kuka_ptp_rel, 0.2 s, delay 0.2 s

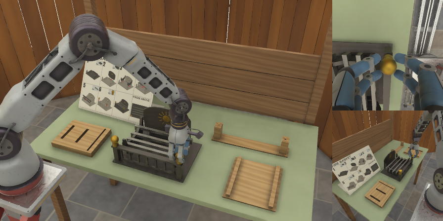R joints 54 43 100 0 38 123, 562 -465 135, 0 0 -100, -100 -5 0, 25, tips 18 -20 146, 18 21 147, -18 20 146, -18 -20 146. Torso joints 519. Base. Camera -332 -814 1057, 74 33 -59, 38 -92 -4

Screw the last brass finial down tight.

PTP_REL {A1 -0.02, A2 -0.05, A3 0.15, A4 -0.02, A5 -0.13, A6 -25.21}
GRIP(24.0)
